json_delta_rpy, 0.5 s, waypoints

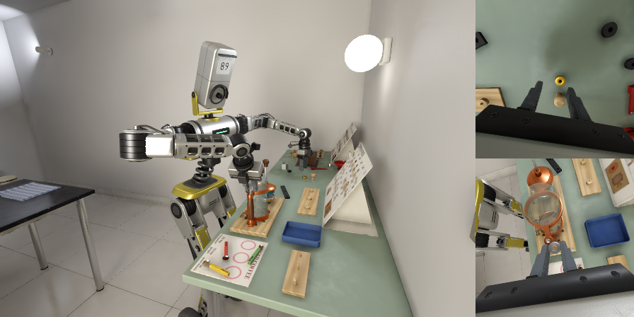R 362 -136 987, -14 49 -86, 97 26 -1, 22. L 299 519 876, -1 0 -100, -1 100 0, 47. Base. Camera 818 -798 1314, -59 76 -26, 80 60 -5

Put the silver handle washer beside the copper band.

{"right": {"position": {"x": 0.0, "y": 0.5, "z": 0.0}, "grip": 0.00}, "left": {"position": {"x": 1.9, "y": 14.0, "z": -16.0}, "rotation": {"roll": 0.2, "pitch": -0.3, "yaw": -0.3}}, "base": {"forward": 0.2, "left": -0.4, "turn_left": 0.1}}
